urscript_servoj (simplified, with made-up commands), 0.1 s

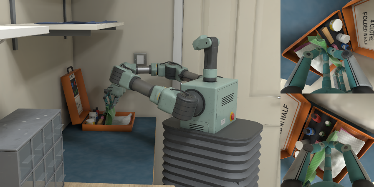R joints 101 18 -101 57 -116 81 -11, 739 -153 126, 43 2 -90, -79 -48 -39, 2, tips 0 -7 146, 6 7 147, -7 7 146. L joints 106 2 -104 66 -121 91 68, 658 -21 139, 42 5 -91, 78 48 39, 3, tips 0 8 146, 6 -8 147, -7 -8 147. Torso joints 312. Base. Camera -628 1514 643, 56 -80 -21, -82 -57 0
right: servoj([1.7638, 0.3145, -1.7704, 0.9892, -2.0228, 1.4100, -0.1973])
right: rq_move(252)
right: set_thumb([0.000, -0.007, 0.146])
right: set_index([0.006, 0.007, 0.147])
right: set_middle([-0.007, 0.007, 0.146])
left: servoj([1.8526, 0.0269, -1.8154, 1.1451, -2.1063, 1.5831, 1.1849])
left: rq_move(249)
left: set_thumb([0.000, 0.008, 0.146])
left: set_index([0.006, -0.008, 0.147])
left: set_middle([-0.007, -0.008, 0.147])
set_torso([0.312])
set_base([0.000, 0.000, 0.0000])

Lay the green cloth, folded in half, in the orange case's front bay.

right: servoj([1.7514, 0.3288, -1.7728, 1.0177, -2.0341, 1.3955, -0.1725])
right: rq_move(255)
right: set_thumb([0.000, 0.003, 0.140])
right: set_index([0.005, 0.004, 0.145])
right: set_middle([-0.005, 0.003, 0.145])
left: servoj([1.8351, 0.0300, -1.8204, 1.1600, -2.1200, 1.5683, 1.2089])
left: rq_move(255)
left: set_thumb([0.000, -0.002, 0.140])
left: set_index([0.005, -0.003, 0.145])
left: set_middle([-0.005, -0.003, 0.145])
set_base([0.000, 0.000, -0.0003])
